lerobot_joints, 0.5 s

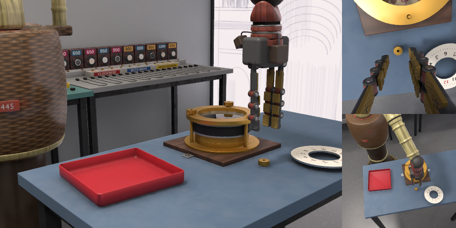R joints -41 55 21 55 0 48 32, 606 499 103, 1 1 -100, -15 99 0, 37. Torso joints 402. Camera 1341 -67 334, -88 41 -23, 43 91 -1
{"j1.pos": -40.9, "j2.pos": 55.0, "j3.pos": 20.8, "j4.pos": 55.0, "j5.pos": -0.1, "j6.pos": 48.1, "j7.pos": 32.5, "grip.pos": 28, "t1.pos": 401.6}

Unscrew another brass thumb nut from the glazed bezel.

{"j1.pos": -46.5, "j2.pos": 44.2, "j3.pos": 24.9, "j4.pos": 65.3, "j5.pos": -0.2, "j6.pos": 45.3, "j7.pos": 96.4, "grip.pos": 28, "t1.pos": 401.5}
